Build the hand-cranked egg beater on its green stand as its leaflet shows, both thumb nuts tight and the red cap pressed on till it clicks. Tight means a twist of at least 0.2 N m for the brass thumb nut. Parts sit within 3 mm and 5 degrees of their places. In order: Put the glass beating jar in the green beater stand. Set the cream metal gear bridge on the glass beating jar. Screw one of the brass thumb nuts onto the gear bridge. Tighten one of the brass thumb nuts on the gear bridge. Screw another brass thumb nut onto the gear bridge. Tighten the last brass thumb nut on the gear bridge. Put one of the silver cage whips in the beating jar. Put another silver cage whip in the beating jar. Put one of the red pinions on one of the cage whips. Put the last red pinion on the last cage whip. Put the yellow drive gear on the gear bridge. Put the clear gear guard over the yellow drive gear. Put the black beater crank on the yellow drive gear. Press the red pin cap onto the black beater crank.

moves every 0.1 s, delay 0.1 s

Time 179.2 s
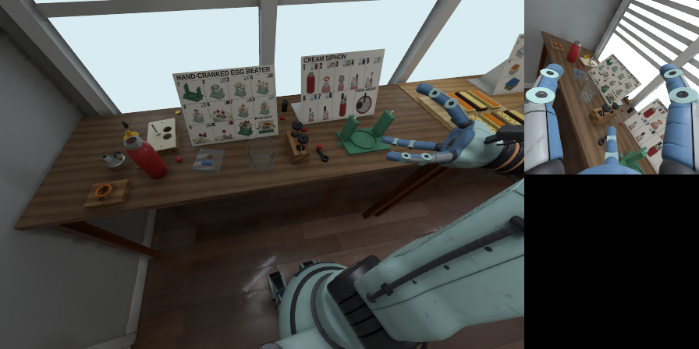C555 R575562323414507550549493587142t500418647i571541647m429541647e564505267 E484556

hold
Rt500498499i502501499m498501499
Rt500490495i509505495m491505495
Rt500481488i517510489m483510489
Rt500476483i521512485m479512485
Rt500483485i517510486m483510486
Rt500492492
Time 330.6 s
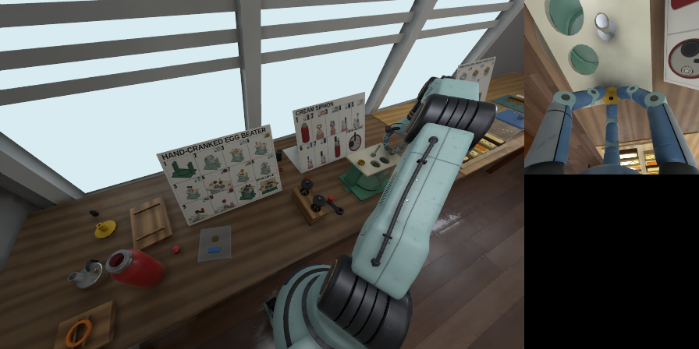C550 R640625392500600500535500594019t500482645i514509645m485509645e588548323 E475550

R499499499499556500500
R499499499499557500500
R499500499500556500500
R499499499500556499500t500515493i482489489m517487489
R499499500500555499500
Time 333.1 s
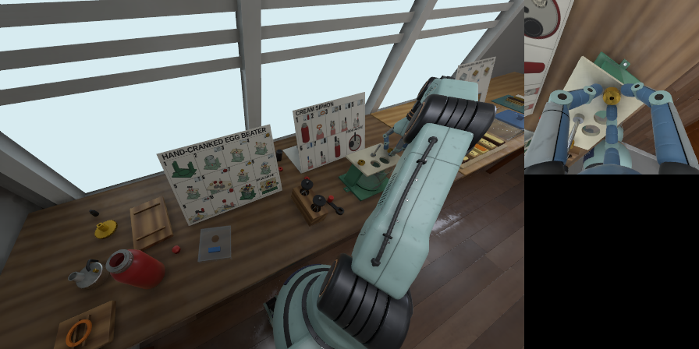C550 R640625392500600500550500414032t500476647i521512647m479512647e588549323 E475550

R500499500500445500500
R500501500500445501500
R500501500500445501500
R501500500500445500500
R500499500500445500500
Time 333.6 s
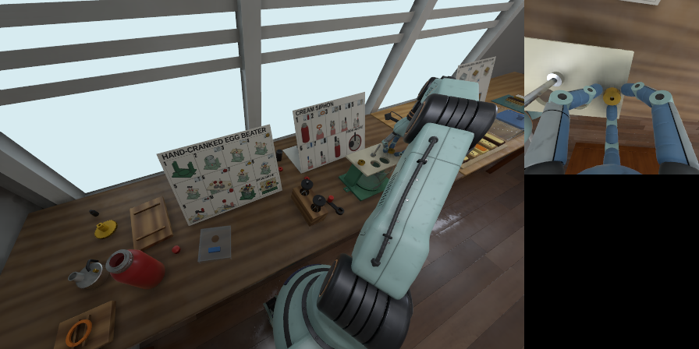C550 R640625392500600500600500501033t500476647i521512647m479512647e588548323 E475550

R500500500500444500500
R500500500500444500500
R500500500500445501500
R500500500500445501500
R500500500500445500500
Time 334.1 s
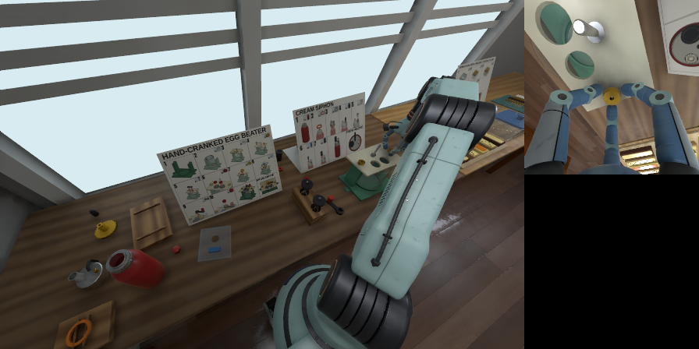C550 R640625392500600500541500591033t500476647i521512647m479512647e588548323 E475550

R500500500500445500500
R500500500500445500500
R500500500500443500500
R500500500500443501500
R500500500500444501500
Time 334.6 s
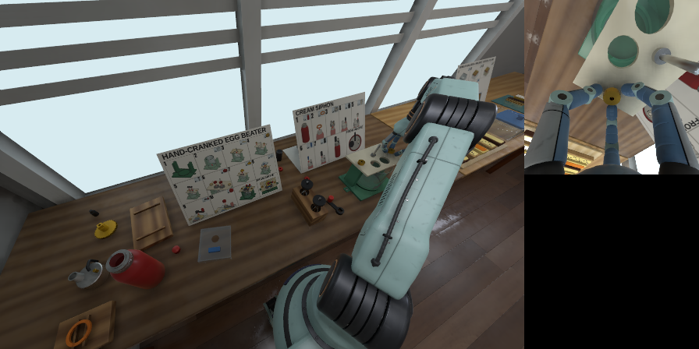C550 R640625392500600500442500581033t500476647i521512647m479512647e588548323 E475550

R500500500500444500500
R500500500501444500500
R499500500501443500500
R500500500500444500500t500506500i496497500m505497500
R500500500500444500500
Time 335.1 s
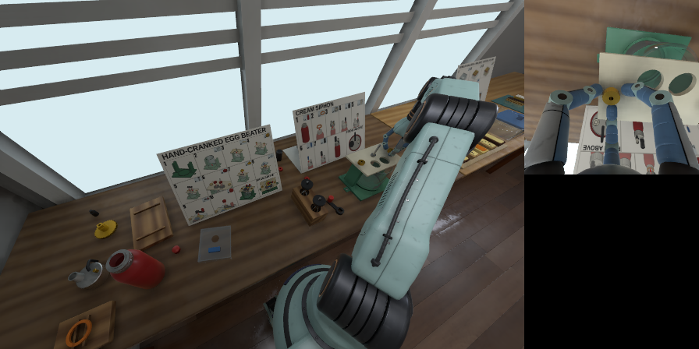C550 R640625392500600500400500491032t500476647i521512647m479512647e588548323 E475550

R500500501500448500500t500506500i495498500m505497500
R500500500500467500500t500501500i495498500m504497500
R500500500t500504498i496498498m505497497
R500500500500498500500t500511495i489492494m512493493
Rt500515493i485490491m517491490
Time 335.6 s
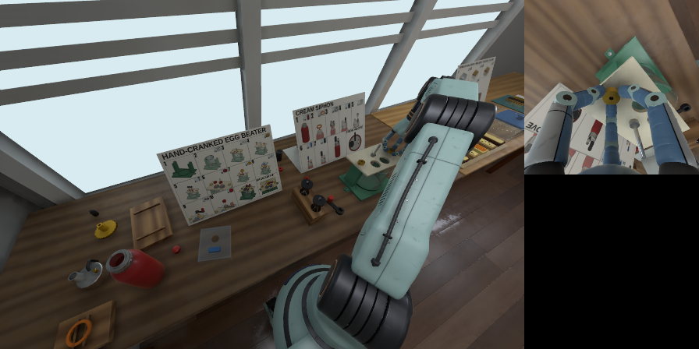C550 R640625392500600500424500435021t500481647i516510647m484509647e588548323 E475550

Rt500513494i487490492m516492491
R500499500500504500500t500511495i488491493m514492493
R500499500500523500500t500510495i490492494m512493493
R500499500500544500500t500509496i491493495m511493494
R500499500500555500500t500508496i491494495m509493495
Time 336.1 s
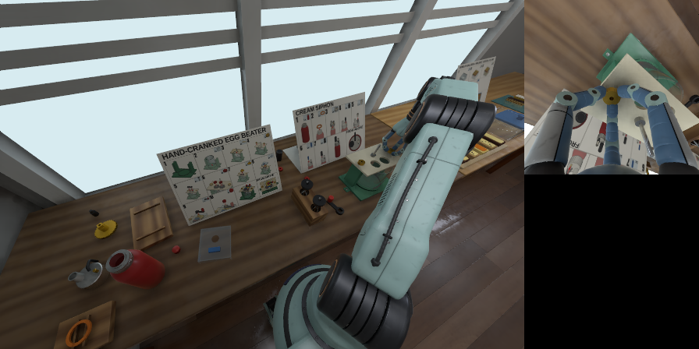C550 R640625392500600500411500454020t500482646i516509646m486510646e588549323 E475550

R500499500500556500500
R500499500500556500500i490495495m508493495
R500499499500556500500t500509496
R500499499499555500500i489494495m509492495
R500499500499555500500
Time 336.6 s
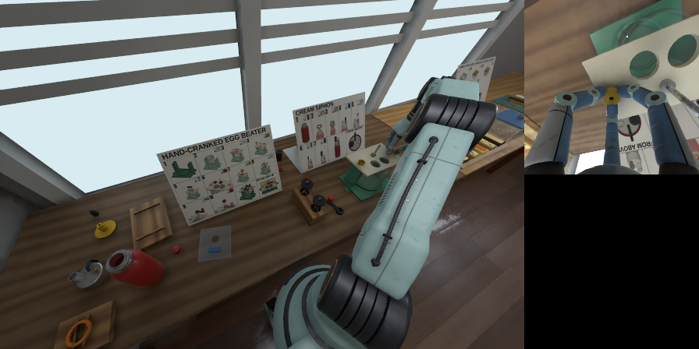C550 R640625392500600500416499554020t500482646i516509646m485510646e588548323 E475550

R500499500500556499500
R500499499500555499500
R499499500500557500500
R500500500500556500500
R500500499500556500500
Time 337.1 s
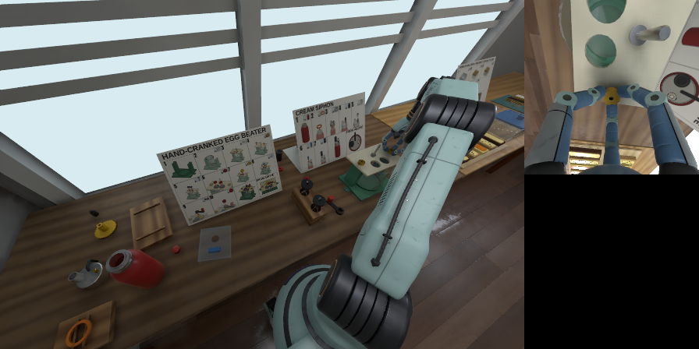C550 R640625392500600500505500600020t500482646i516509646m485509646e588548323 E475550

R499499500500555500500
R500499500500557500500
R500500500500556500500
R499500500500555500500
R499499500500557500500i491494495m508492495
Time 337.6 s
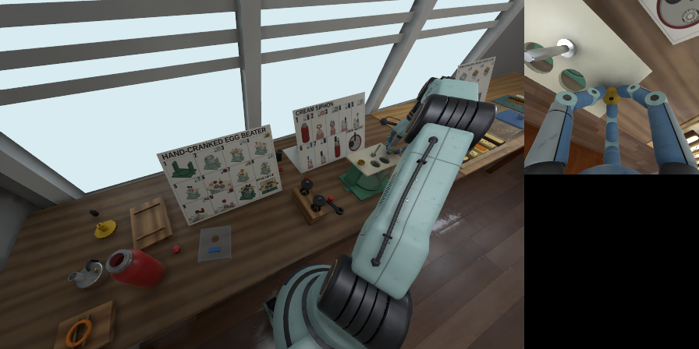C550 R640625392500600500589500546020t500482646i516509646m485509646e588549323 E475550

R500499500500555500500
R500500500499556500500
R499500500499556500500
R499500500500556499500
R499499500500555499500
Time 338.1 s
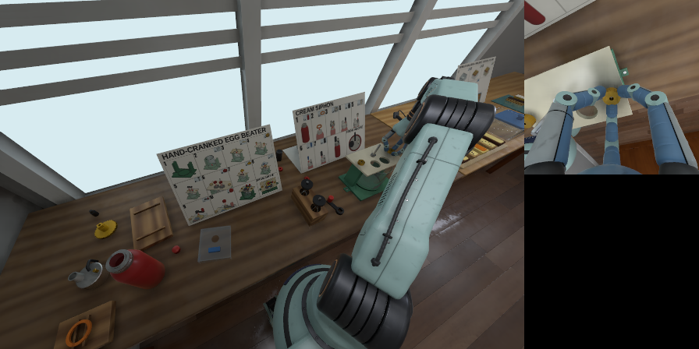C550 R640625392499600500585500447020t500482646i516509646m485509646e588549324 E475550

R500499500500556500500
R500500500500556500500i489494495m509491495
R500500500500556499500t500507497i492495496m507493496
R500499500499556499500t500503499i497498499m502498499
R500500500500553500500t500499500i501500500m499501500
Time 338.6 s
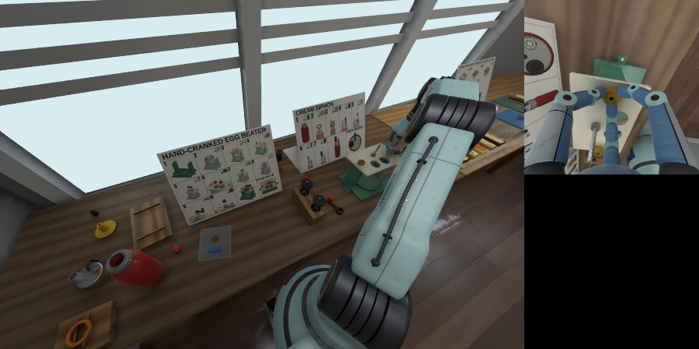C550 R640625392500600500497500400020t500482646i516509646m485509646e588548323 E475550

R500500500500533500500t500497500i503502500m497502500
R500500500500513500500t500495500i504503500m496502500
Ri503502500
Rm497501500
R500500500500495500500t500499500
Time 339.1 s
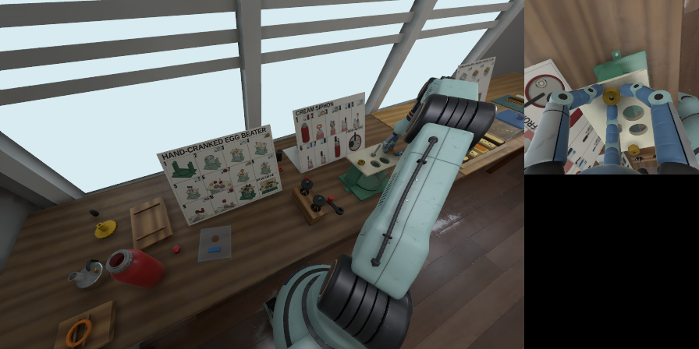C550 R640625392500600500458500409030t500477647i520511646m481512647e588548323 E475550

R500500500500476500500i500501500
R500499500500456500500m499500500
R500499500500447500500
R500500500500445501500
R500500500500444501500i501500500
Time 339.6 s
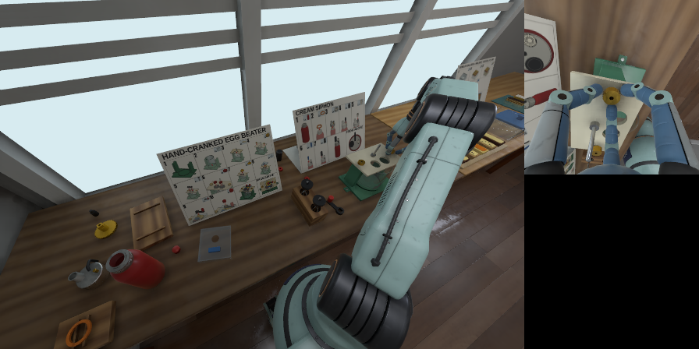C550 R640625392500600500521500402032t500476647i521512646m479512647e588548323 E475550

R500500500500444500500
R500500500501444500500
R500500500501444501500
R500500500500444501500
R500500500500445500500
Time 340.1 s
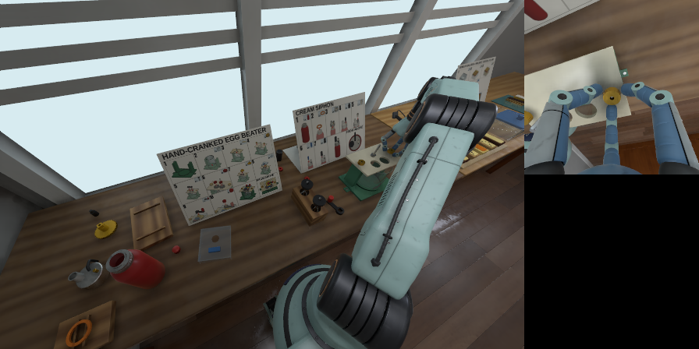C550 R640625392499600500595501469032t500476647i521512646m479512647e588548323 E475550

R500500500500443500500
R500500500500444500500
R500500500500444500500
R500500500500444500500
R500500500500445501500
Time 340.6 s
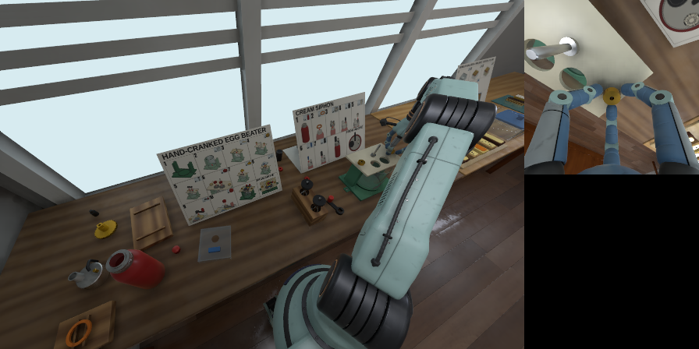C550 R640625392500600500574500567032t500476647i521512646m479512647e588548323 E475550

R500500500500445501500
R500500500500443500500
R500500500500445500500
R500500500500445501500
R500500500500445501500
